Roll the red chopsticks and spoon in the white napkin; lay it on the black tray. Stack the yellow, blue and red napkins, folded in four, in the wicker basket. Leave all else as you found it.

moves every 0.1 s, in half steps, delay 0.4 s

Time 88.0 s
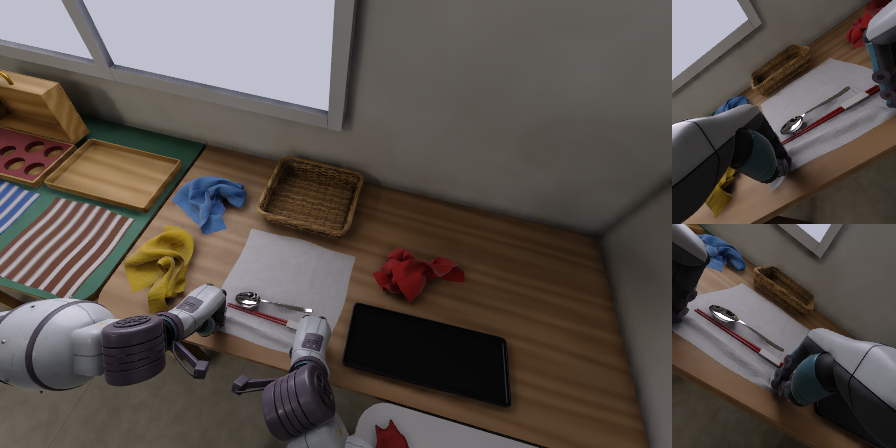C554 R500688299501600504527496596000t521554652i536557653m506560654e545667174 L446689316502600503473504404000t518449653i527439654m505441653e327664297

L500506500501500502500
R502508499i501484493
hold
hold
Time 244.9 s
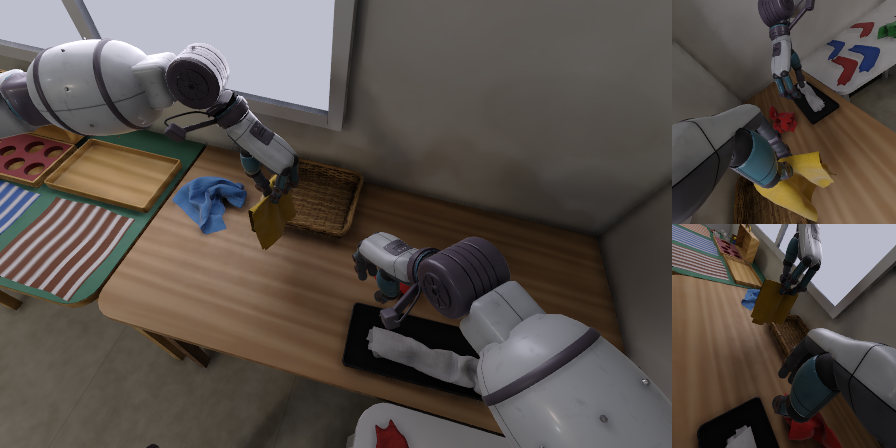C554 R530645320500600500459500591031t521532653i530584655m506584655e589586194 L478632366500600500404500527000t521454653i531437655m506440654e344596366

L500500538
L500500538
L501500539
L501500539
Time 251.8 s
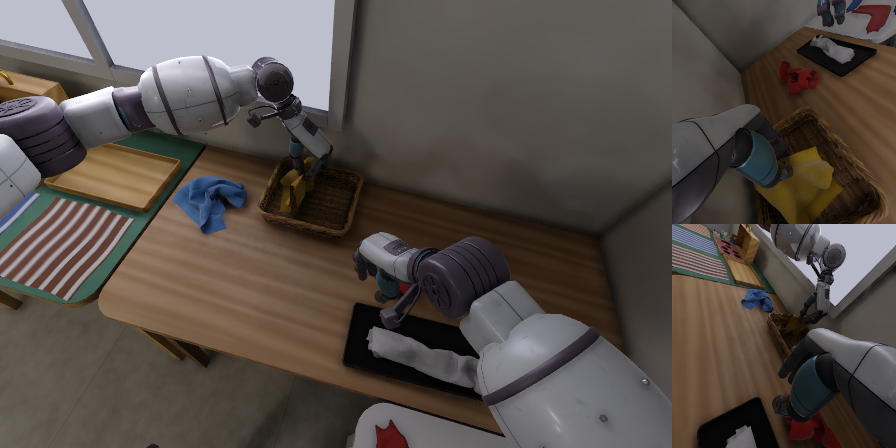C554 R530645320500600500459500591031t521532653i530584655m506584655e589586195 L494661409487599503405487527000t521454653i531437655m506440654e377605369

L508508498501500502500
L508508498500500504500
L510508496
L511506498501500502500
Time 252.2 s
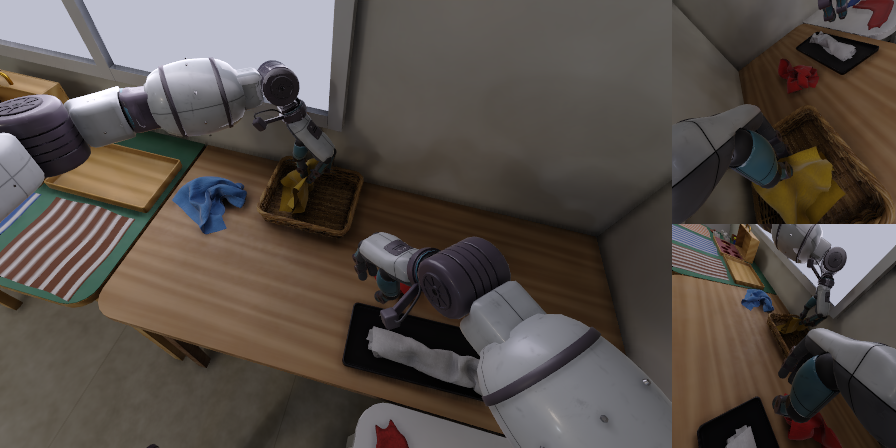C554 R530645320500600500459500591031t521532653i530584655m506584655e589586195 L496662408485599504405485527000t521454653i531437655m506440654e379604369

L509508499501500502500
L508508498501500502500
L508508498502500503500
L510508496
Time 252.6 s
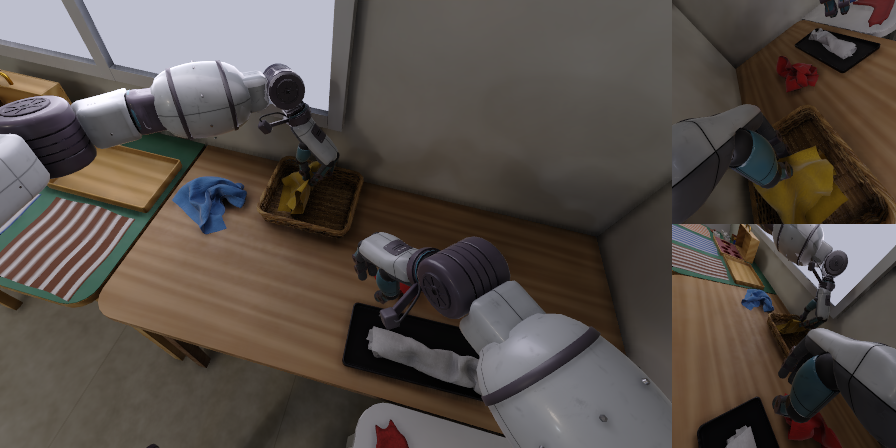C554 R530645320500600500459500591031t521532653i530584655m506584655e589586195 L497664407483598504405483527000t521454653i531437655m506440654e382604369

L510508496499500503500
L508510498500500504500
L508510498
L508508498502500503500
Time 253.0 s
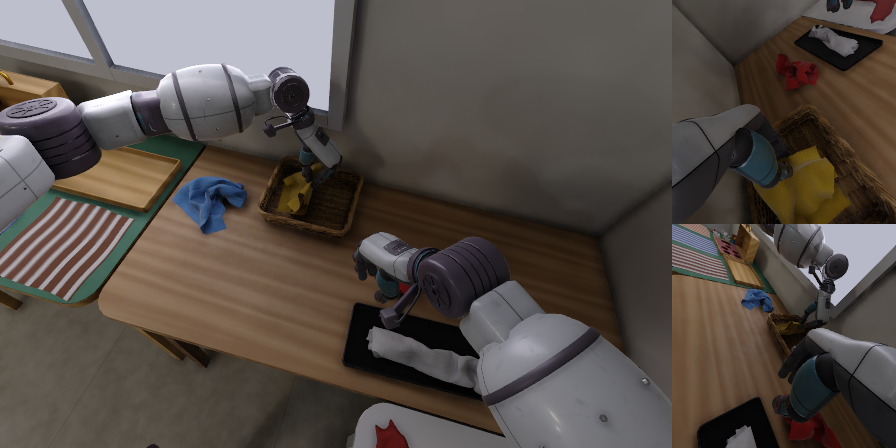C554 R530645320500600500459500591031t521532653i530584655m506584655e589586195 L499666407482598505406481527000t521454653i531437655m506440654e384605369

L508508498502500503500
L511508498502500503500
L510508496500500504500
L508508498500500504500
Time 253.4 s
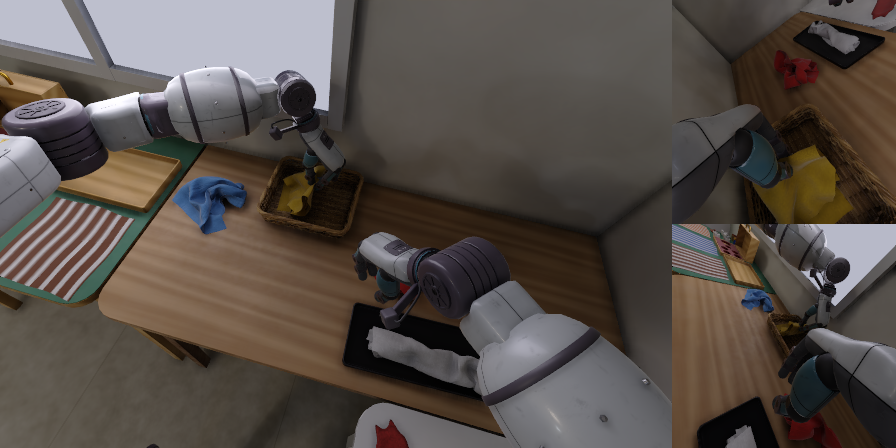C554 R530645320500600500459500591031t521532653i530584655m506584655e589586195 L501668406479598506406479527000t521454653i531437655m506440654e387605369

L508508498502500503500
L508510498503500505500
L508510498
L511508498500500504500
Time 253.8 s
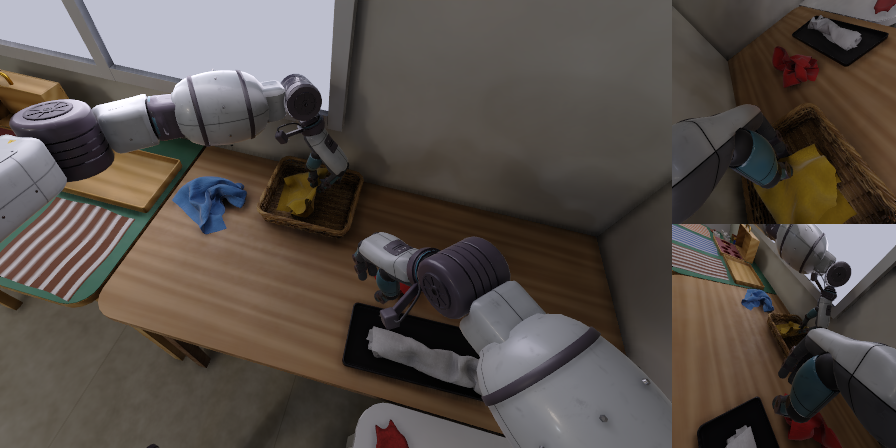C554 R530645320500600500459500591031t521532653i530584655m506584655e589586195 L503670406477597506407476526000t521454653i531437655m506440654e390605369

L510510496500500504500
L510508496501500506500
L508510498
L508508498502500503500
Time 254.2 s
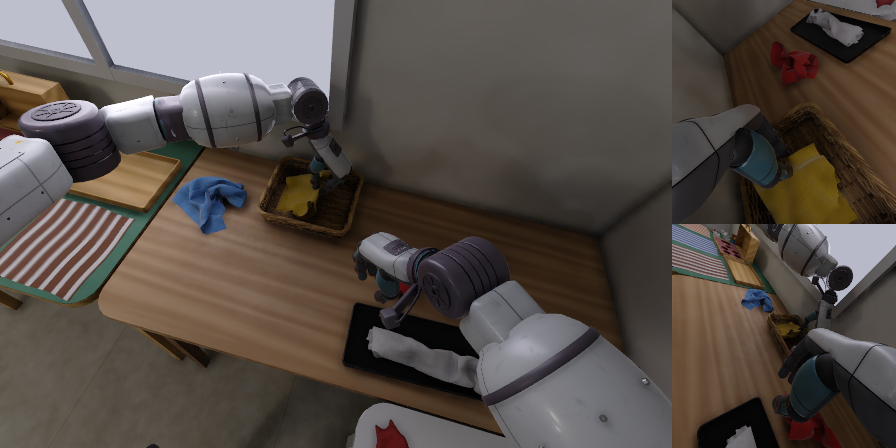C554 R530645320500600500459500591031t521532653i530584655m506584655e589586195 L504671406474596508407472526000t521454653i531437655m506440654e393605368

L506510499503500505500
L508508498
L510508496500500504500
L508510498500500504500
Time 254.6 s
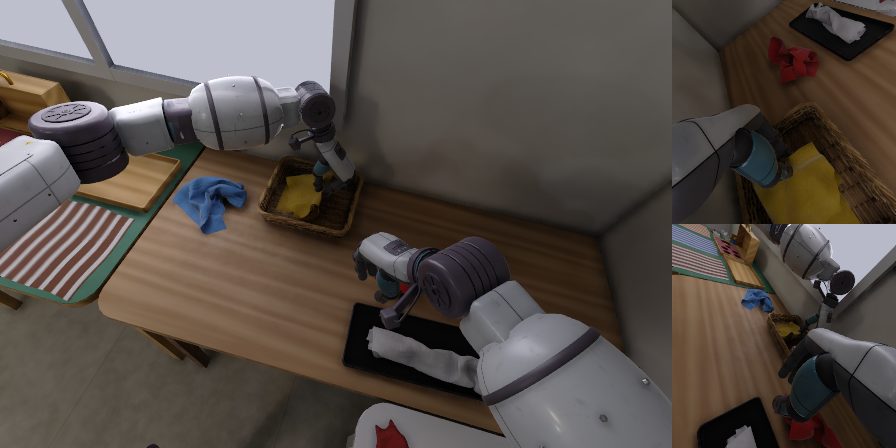C554 R530645320500600500459500591031t521532653i530584655m506584655e589586195 L506673405470595508409469526000t521454653i531437655m506440654e397605367

L508510498501500506500e517494497
L506512499e519492500
L508510498502500503500e515498498
L506508499502500503500
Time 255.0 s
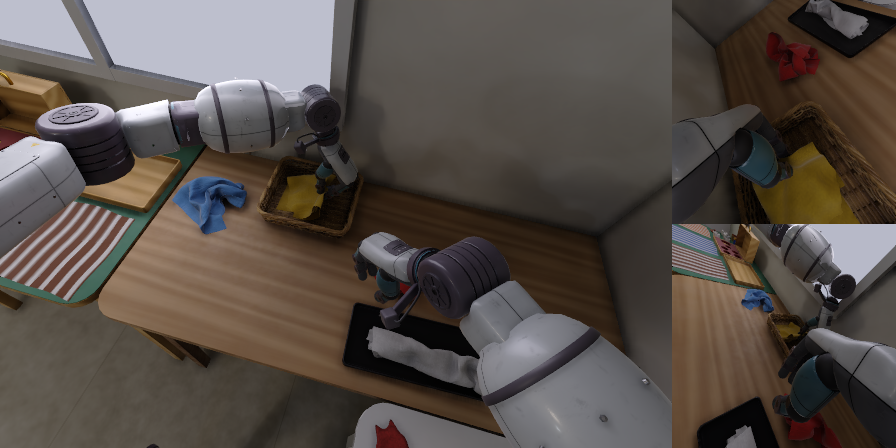C554 R530645320500600500459500591031t521532653i530584655m506584655e589586195 L507675404467594509409466525000t521454653i531437655m506440654e401605367

L508510498502500503500
L506510499500500504500
L506510499500500504500
L506510499502500503500
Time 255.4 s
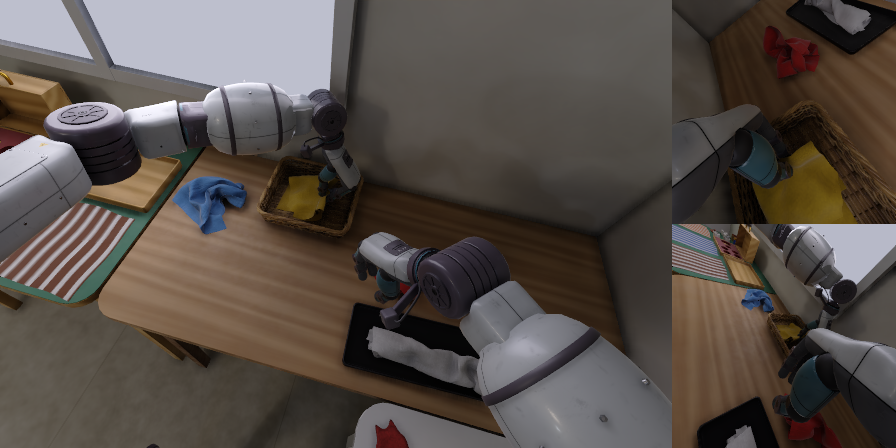C554 R530645320500600500459500591031t521532653i530584655m506584655e589586195 L509677404464593510411463525000t521454653i531437655m506440654e404604366

L506512499502500503500
L504512500502500503500
L506510499500500504500
L505510497
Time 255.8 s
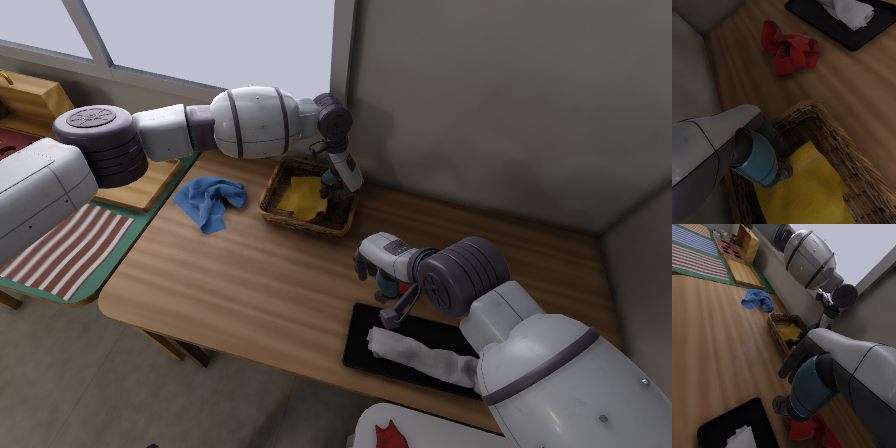C554 R530645320500600500459500591031t521532653i530584655m506584655e589586195 L510679404461592511412460525000t521454653i531437655m506440654e407605365

L503508498501502502500
hold
hold
hold
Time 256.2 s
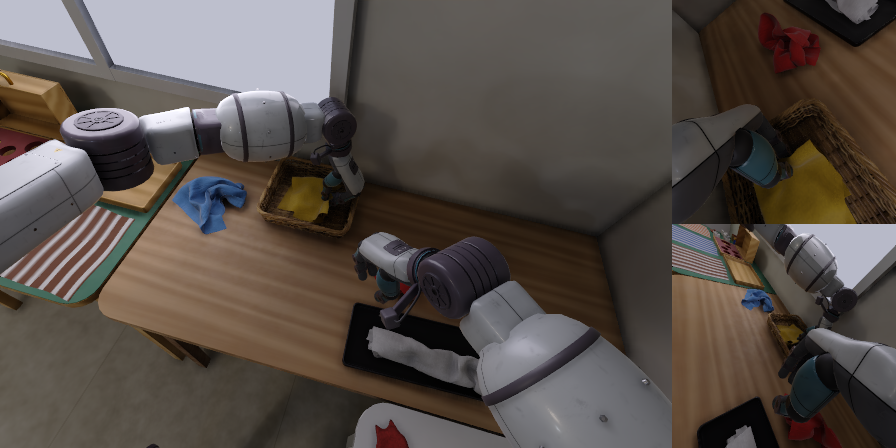C554 R530645320500600500459500591031t521532653i530584655m506584655e589586195 L511682404459590512413457524000t521454653i531437655m506440654e410606364

hold
hold
hold
L500504500500498500500
L500508500
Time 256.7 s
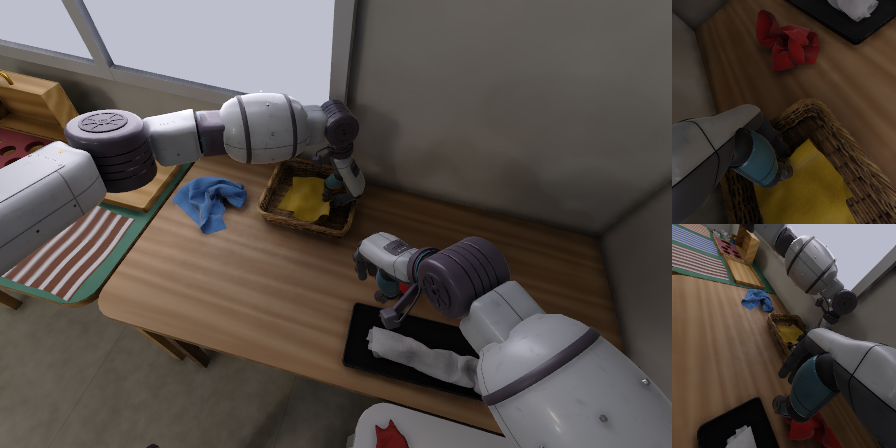C554 R530645320500600500459500591031t521532653i530584655m506584655e589586195 L511683403458590512414456525000t521454653i531437655m506440654e411606364

L500510500
L503508501
hold
L500500500
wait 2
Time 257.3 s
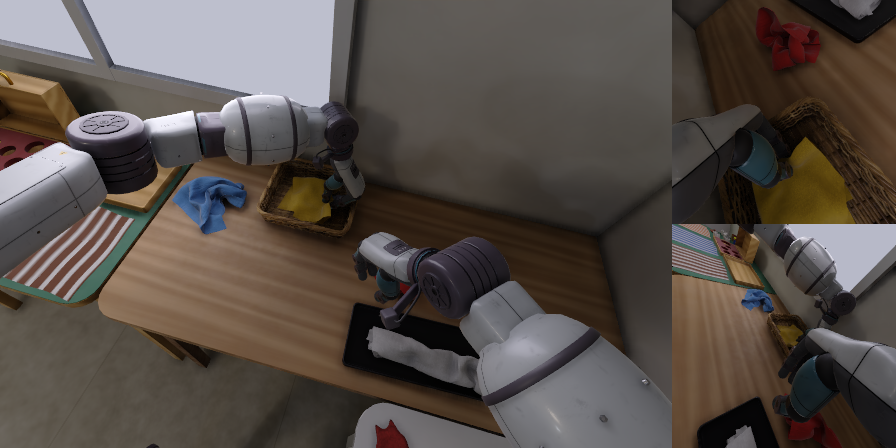C554 R530645320500600500459500591031t521532653i530584655m506584655e589586194 L511684403458590512413456524000t521454653i531437655m506440654e412607364

Lm500504498
Lt501491497i499504498m500498500
Lt500501499i499493500m500489501
Lt500507500i499487500m500485500
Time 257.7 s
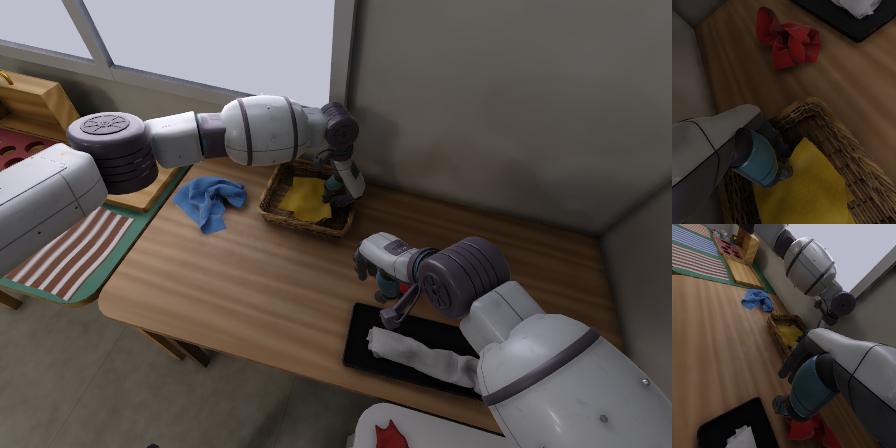C554 R530645320500600500459500591031t521532653i530584655m506584655e589586195 L512684404458590512413456524000t521454653i531437655m506440654e412607364

Lt500509501i499483501m500488501
Li500490500m500487501
Lt500503500i500497499m500490500
Lm501492500
Li500501500
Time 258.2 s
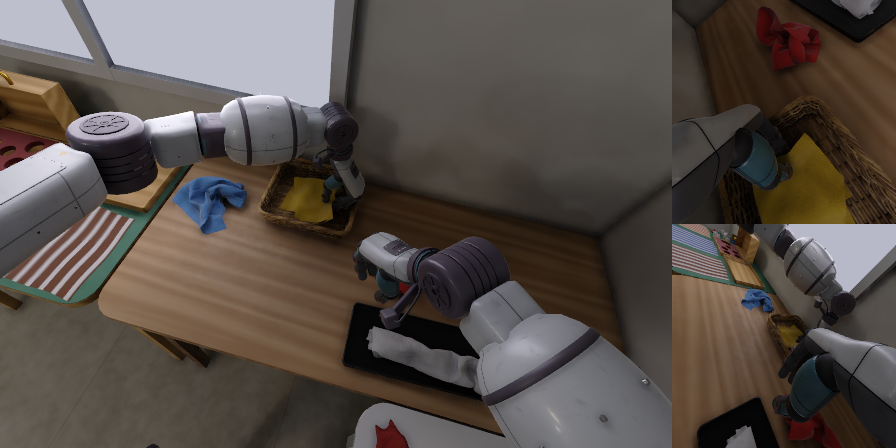C554 R530645320500600500459500591031t521532653i530584655m506584655e589586195 L511684404458590512413457524008t521457653i530428655m506429654e412607364

hold
Lm500499500
Lm499501500
Lm499502500
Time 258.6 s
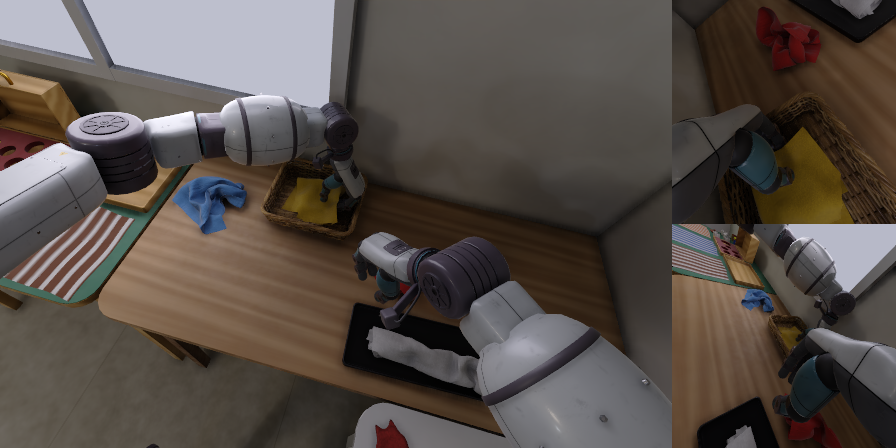C554 R530645320500600500459500591031t521532653i530584655m506584655e589586195 L512684404458590512413457524021t521462653i530422654m506419654e412607364

Lm500504500
Lm500504500
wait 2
L510484496498500497500t500503500i500497500m500498500
L516464495496498490500t500504500i500496500m500496500
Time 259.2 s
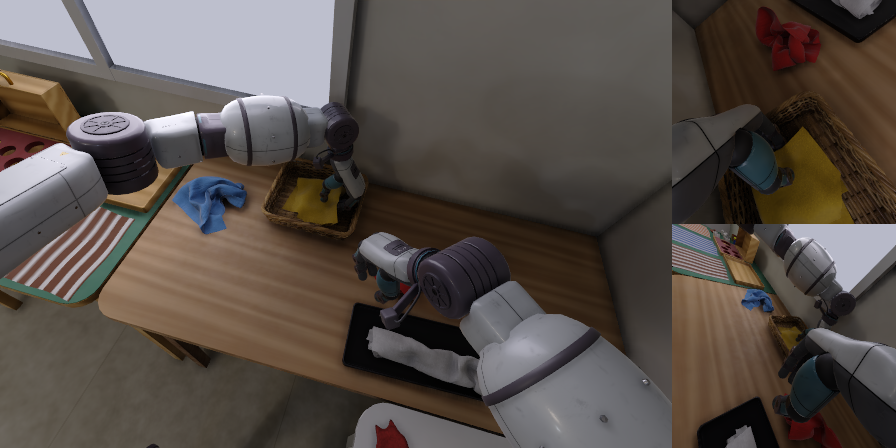C554 R530645320500600500459500591031t521532653i530584655m506584655e589586194 L512684404458590512413456524020t521462653i530422655m506419654e412607364

L512450497496498486500e476484510
L502448499496496482500m500497500e460484515
L494444499494492478500e442490517
L486442499493488476500e431496517
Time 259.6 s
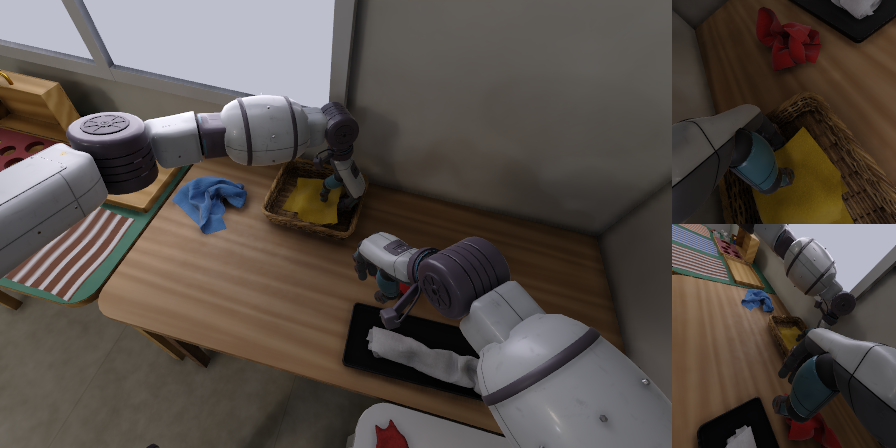C554 R530645320500600500459500591031t521532653i530584655m506584655e589586194 L512683403459590511413457524020t521462653i530422655m506422654e412607364

L481448500494486475500e425500516
L478452499496486479500
L473458498498482485500
L467462499498480489500
